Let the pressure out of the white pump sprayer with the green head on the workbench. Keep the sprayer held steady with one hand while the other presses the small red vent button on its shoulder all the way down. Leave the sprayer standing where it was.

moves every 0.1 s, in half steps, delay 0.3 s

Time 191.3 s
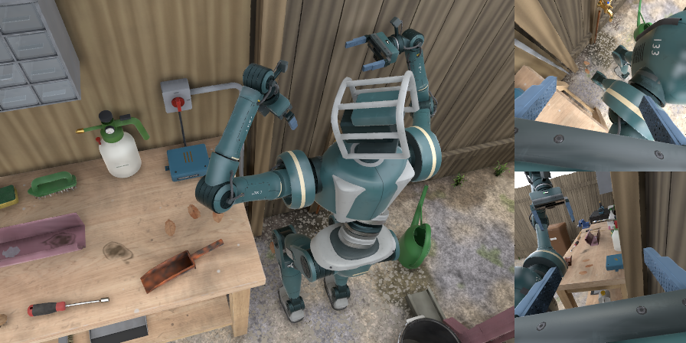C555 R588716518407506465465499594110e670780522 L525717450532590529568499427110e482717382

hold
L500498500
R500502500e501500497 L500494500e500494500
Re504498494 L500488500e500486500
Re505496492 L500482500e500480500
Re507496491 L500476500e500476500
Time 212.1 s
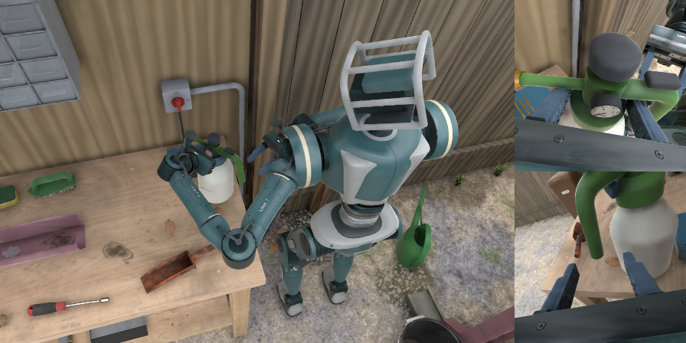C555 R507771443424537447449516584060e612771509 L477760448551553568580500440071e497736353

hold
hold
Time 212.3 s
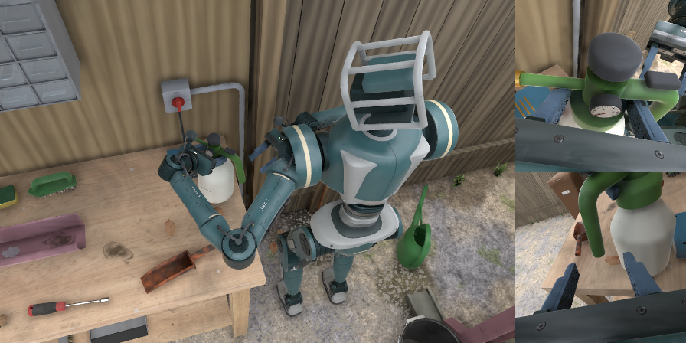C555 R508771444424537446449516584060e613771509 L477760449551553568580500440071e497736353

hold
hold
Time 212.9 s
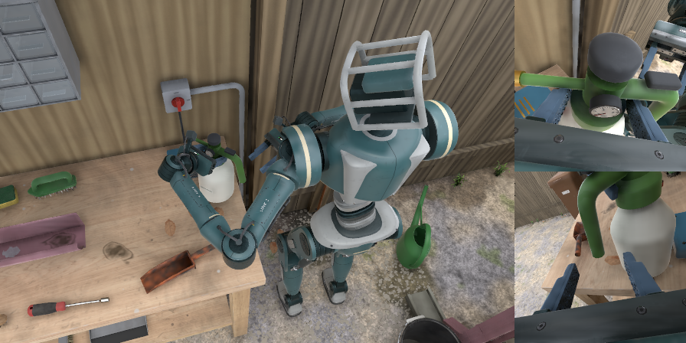C555 R508771444424537446449516584060e613771509 L477760448551553568580500440071e497736353

L499508498501500497522
hold
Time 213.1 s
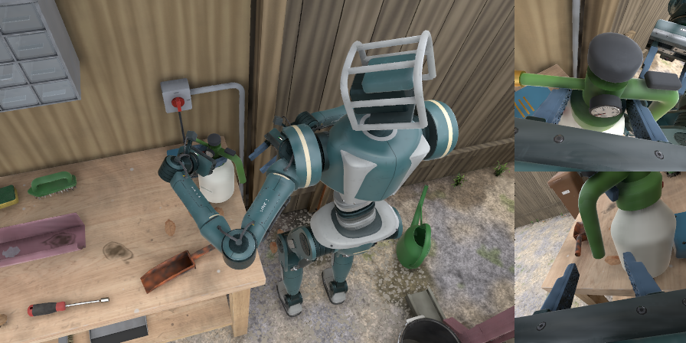C555 R508771444424537446449516584060e613771509 L477762449551553568580500440071e497736353

L502500499500500500500
hold
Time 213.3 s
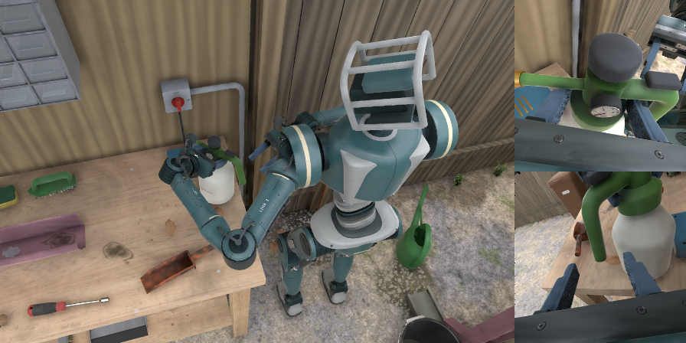C555 R508771444424537446449516584060e613771509 L477763448551552568580500440073e497737353

hold
hold
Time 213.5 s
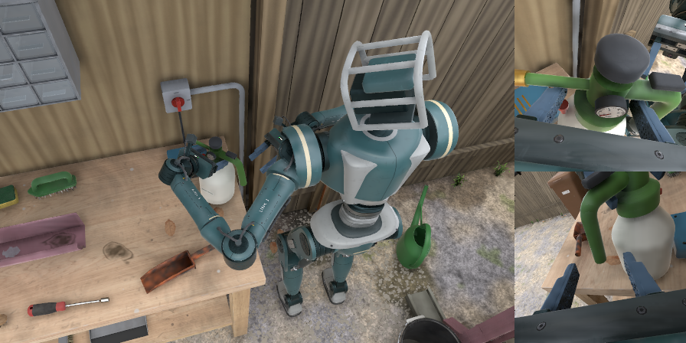C555 R508771444424537446449516584060e613771509 L477764448551552569580500441091e498737353

hold
hold
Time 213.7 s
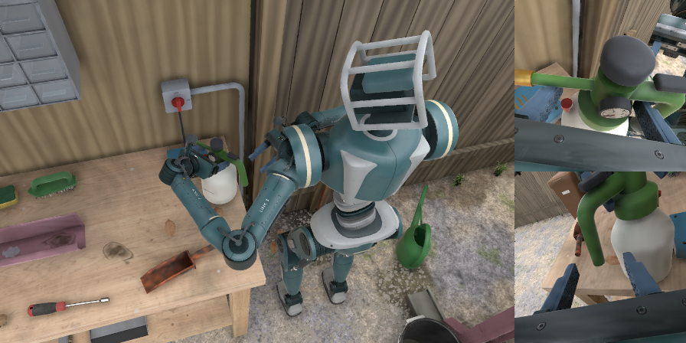C555 R508771444424537446449516584060e613771509 L477764448551552569580500440092e498737353

L508504499499502498500
L515510501499506498500
L517516500499506498500
L513516501500506500500
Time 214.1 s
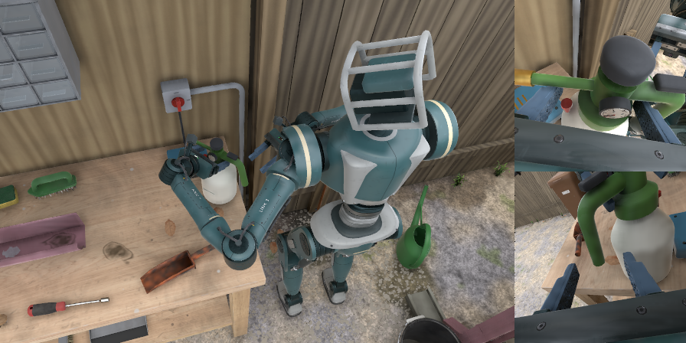C555 R508771444424537446449516584060e613771509 L477764448551552568580500440092e498737353

L506510500
hold
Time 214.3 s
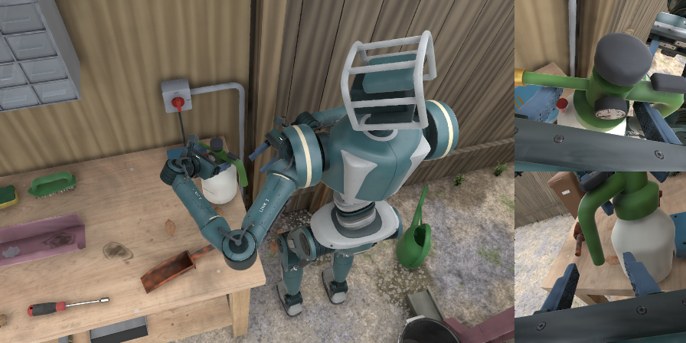C555 R508771444424537446449516584060e613771509 L479766448553552567579499438093e497737353

hold
L499500498500500500460
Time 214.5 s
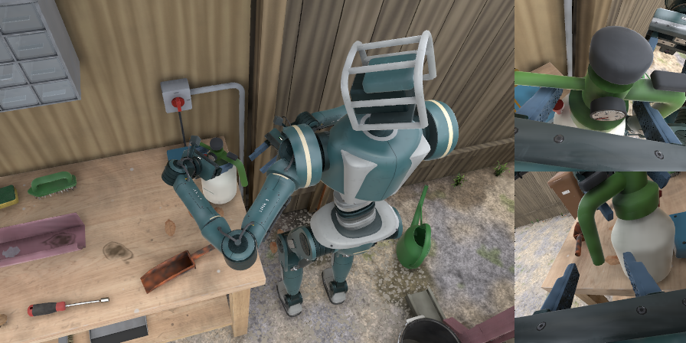C555 R508771444424537446449516584060e613771509 L480767449554552566578500437093e497737353

L499500498500500500460
L500500500500500500460
L500500500500500500460
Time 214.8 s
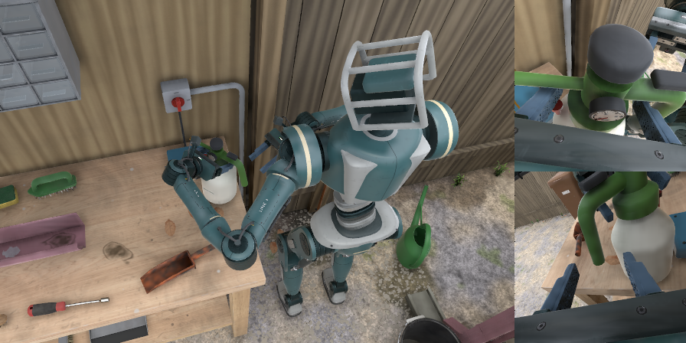C555 R508771444424537446449516584060e613771509 L480767448554552566578500437093e498737353

L500500500500500500460
L502500499499500498490
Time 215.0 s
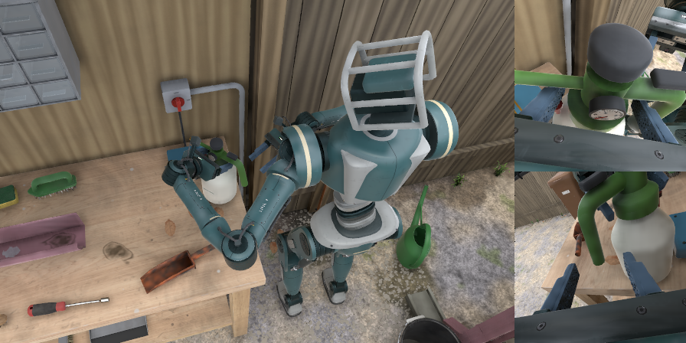C555 R508771444424537446449516584060e613771509 L480767448554552566578500437078e498737353

L502498499500500500490
L502494499500500500490
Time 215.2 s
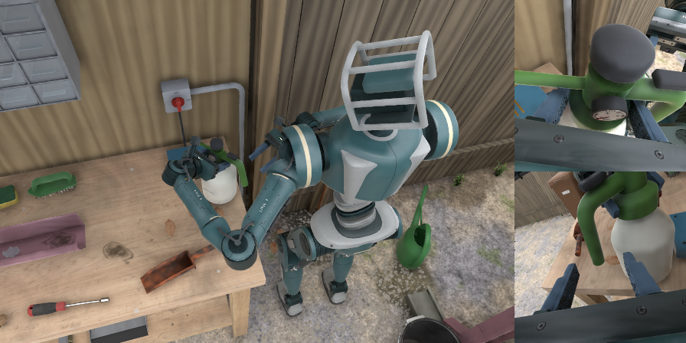C555 R508771444424537446449516584060e613771509 L480767449554552566578500437071e497737353

L502486499
L502474499
L502464499
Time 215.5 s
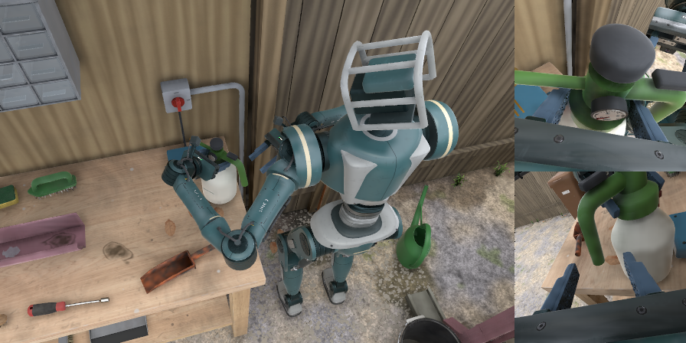C555 R508771444424537446449516584060e613771509 L480767449554552566578500437071e498737353

L502460499
L499462498e500504500
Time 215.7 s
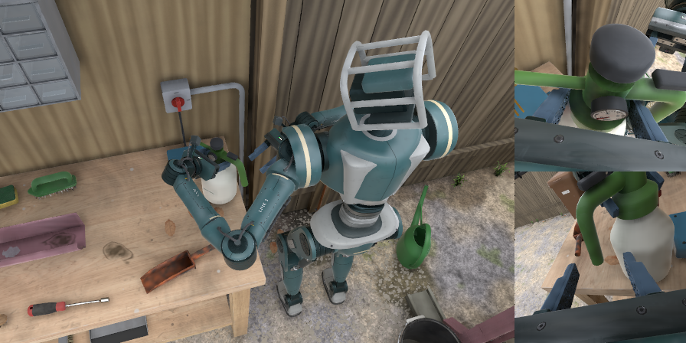C555 R508771444424537446449516584060e613771509 L480765448554553566578499437071e497736353

Le500504500
hold
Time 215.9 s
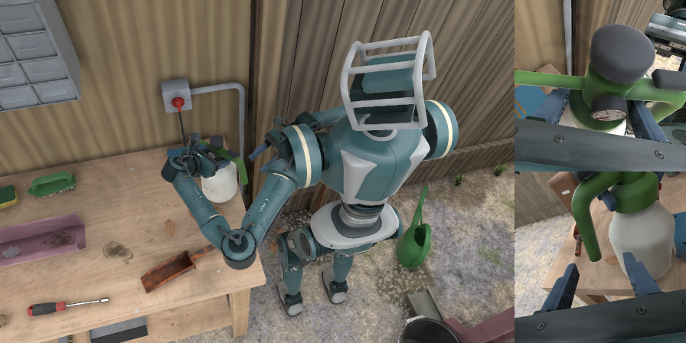C555 R508771444424537446449516584060e613771509 L480762448554553566578499437071e497736353

hold
hold
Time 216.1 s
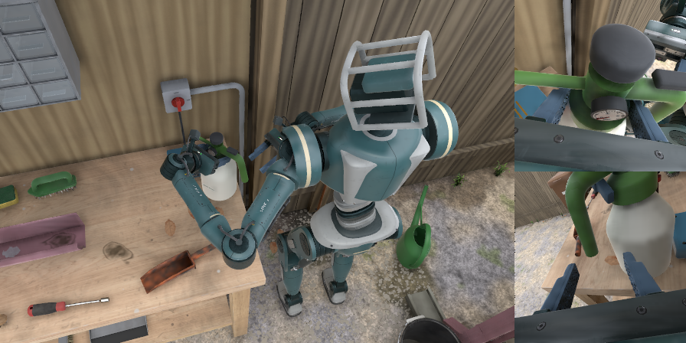C555 R508771444424537446449516584060e613771509 L480759448554553566578499437071e497736353

L493478494501498497500
L482464487501496497500
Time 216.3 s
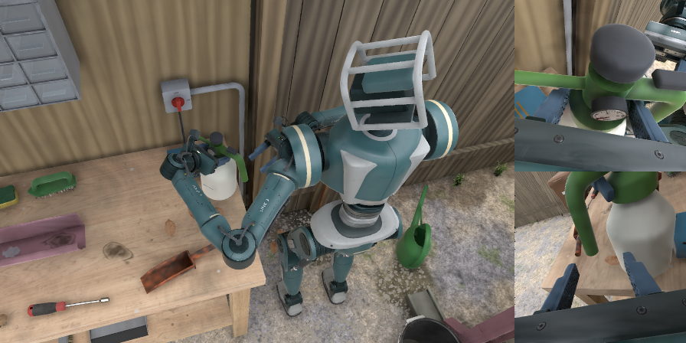C555 R508771444424537446449516584060e613771509 L480760448554552566578500437071e497736353

L460466472502490499500
L438480461502484499500
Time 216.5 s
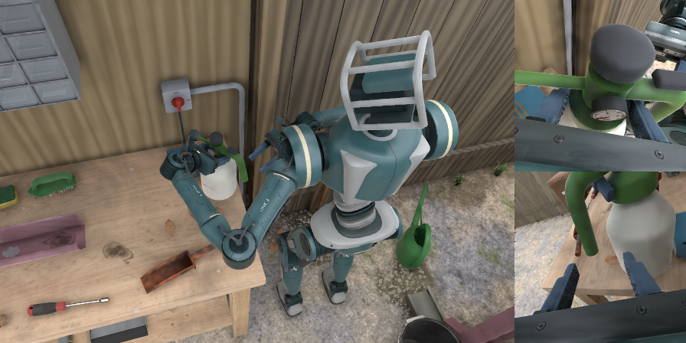C555 R508771444424537446449516584060e613771509 L479758448554552566578499438071e497736353

L417488456502478499500
L406492461502474499500
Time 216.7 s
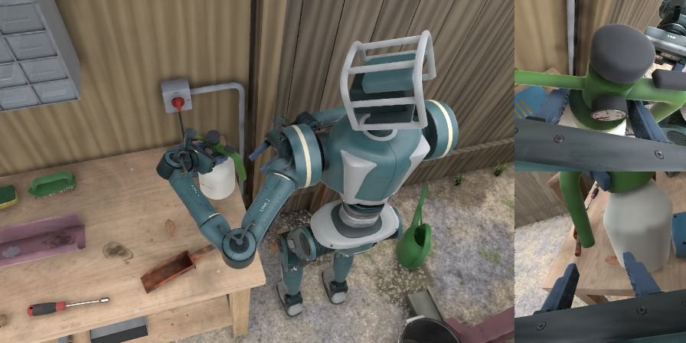C555 R508771444424537446449516584060e613771509 L476755446552552568580499440071e498735353

L399494470502472499500
L394496480502472499500e470506518
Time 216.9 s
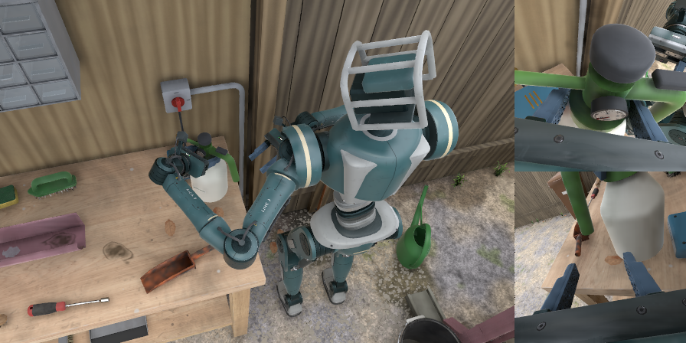C555 R508771444424537446449516584060e613771509 L467754441546552572584499446071e498734353

L393496493500472500500
L391496505500472500500
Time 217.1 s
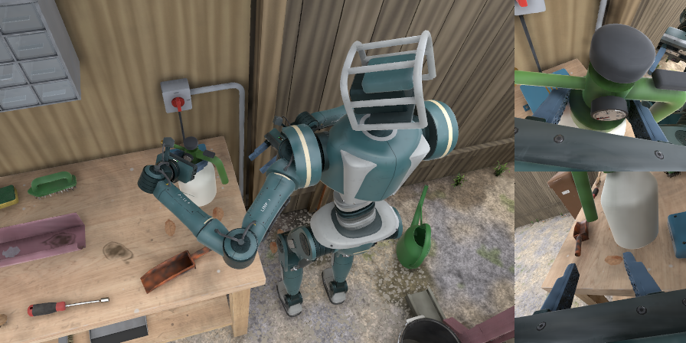C555 R508771444424537446449516584060e613771509 L456754438539552576589499455071e497734353

L392496519502472499500
L394496531503472501500
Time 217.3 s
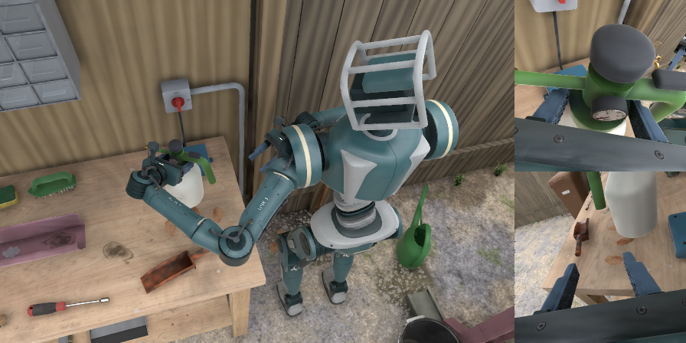C555 R508771444424537446449516584060e613771509 L445755437531552579593499464071e493734356

L399494544503472501500
L404494551500474500500
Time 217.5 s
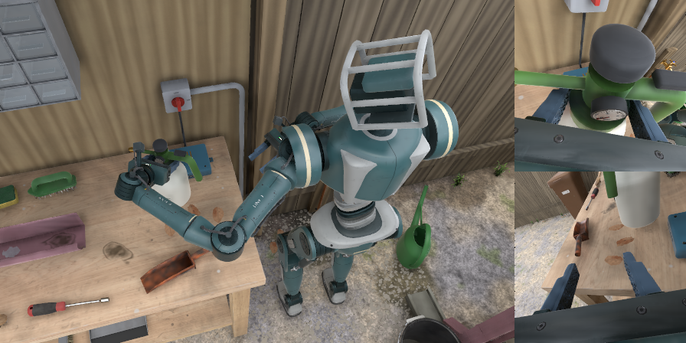C555 R508771444424537446449516584060e613771509 L433755438523552582597499474071e487733359

L409494560502476499500
L413496565502476499500
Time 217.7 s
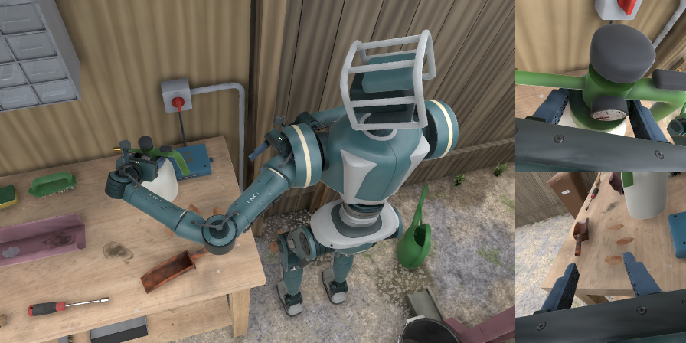C555 R508771444424537446449516584060e613771509 L422756442514552584599499484071e482733364

L418496571502476499500
L423496574500478500500
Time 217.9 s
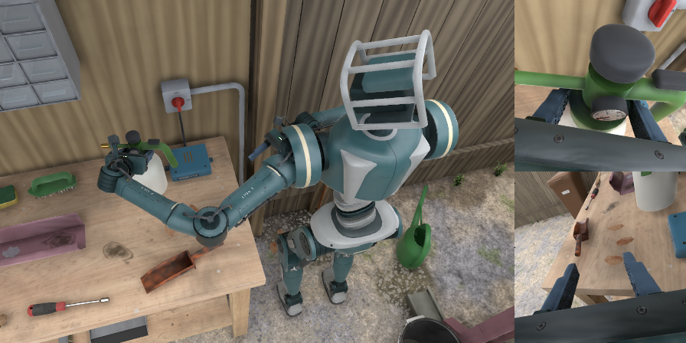C555 R508771444424537446449516584060e613771509 L412756448507552585600499492071e476732370

L431498573501482502500
L438504568501484502500
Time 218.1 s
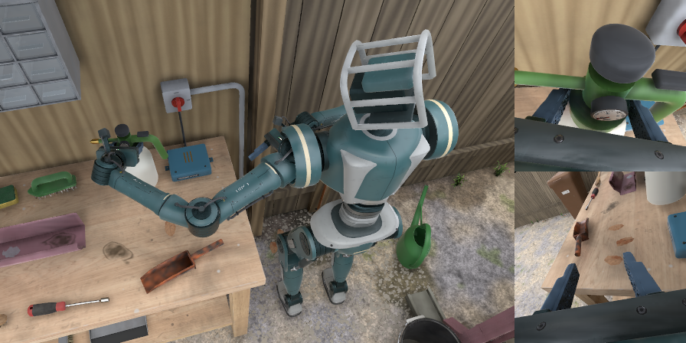C555 R508771444424537447449516584060e613771509 L403757456500552585600498501071e471731376

L450512559502486499500
L464520548502488499500
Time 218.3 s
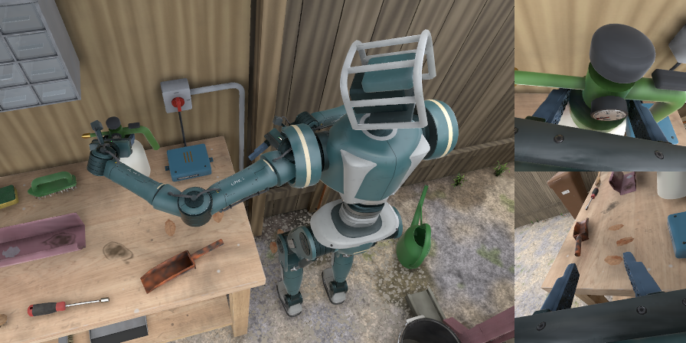C555 R508771444424537446449516584060e613771509 L395758464494553585600499508071e466730383

L481528529
L495532510
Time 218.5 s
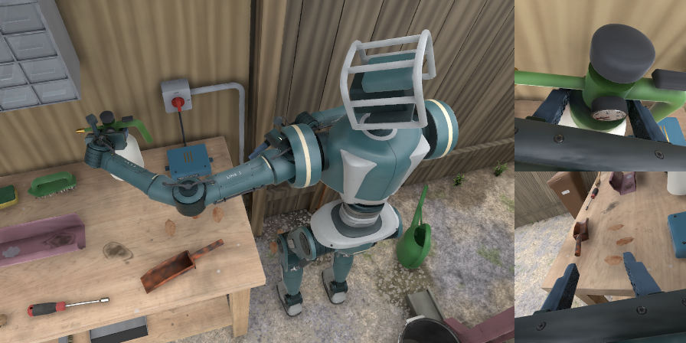C555 R508771444424537446449516584060e613771509 L389760470490552585599499513071e463730390

L502528499
L503518497
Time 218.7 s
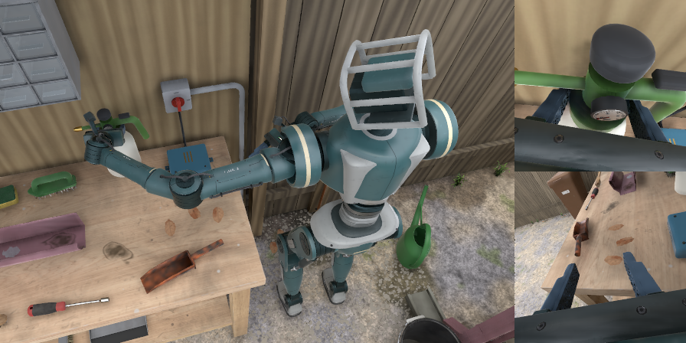C555 R508771444424537446449517584060e613771509 L386764474487552584599498516071e461730394

L503512497498500501500
hold
